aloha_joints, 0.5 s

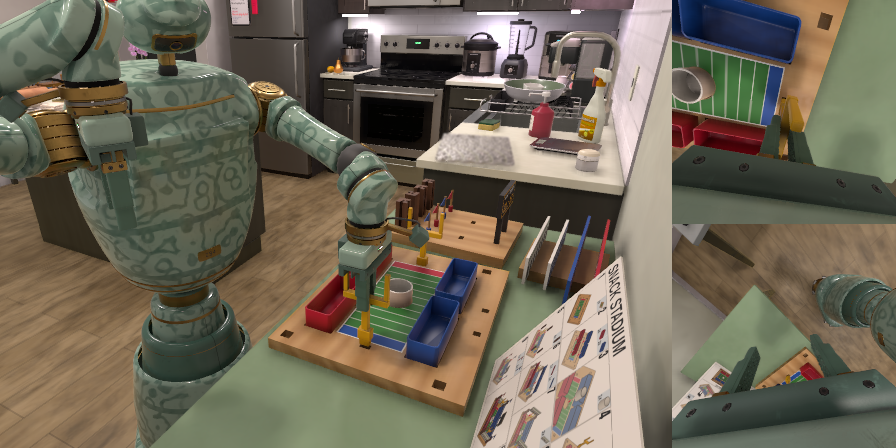R joints 122 56 -82 109 -125 143 107, 429 -273 346, 1 0 -100, -97 26 -1, 71. L joints 81 6 -63 66 109 -131 -65, 576 41 120, 1 1 -100, 26 -96 0, 12. Torso joints 284. Base. Camera 993 -480 566, -62 67 -41, 73 68 0
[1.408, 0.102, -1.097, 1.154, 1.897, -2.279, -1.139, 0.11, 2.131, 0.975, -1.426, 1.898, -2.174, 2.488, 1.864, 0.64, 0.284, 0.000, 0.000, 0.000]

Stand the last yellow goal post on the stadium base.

[1.383, 0.099, -1.095, 1.144, 1.854, -2.251, -1.168, 0.00, 2.131, 0.974, -1.427, 1.896, -2.175, 2.488, 1.863, 0.64, 0.284, 0.000, 0.000, 0.000]
